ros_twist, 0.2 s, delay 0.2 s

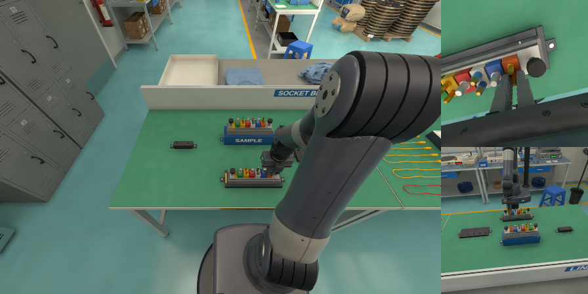R 374 -60 90, 0 0 -100, 0 -100 0, 10. Base. Head 0 52. Camera 16 153 713, 62 0 -78, 0 -100 0

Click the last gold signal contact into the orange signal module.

twist: {linear: {x: 0.003, y: -0.003, z: 0.034}, angular: {x: 0.00, y: 0.00, z: 0.00}}
gripper: {position: 0.021}
cmd_vel: {linear: {x: 0.000, y: 0.000}, angular: {z: 0.00}}
head: {pan: 0.00, tilt: 0.00}
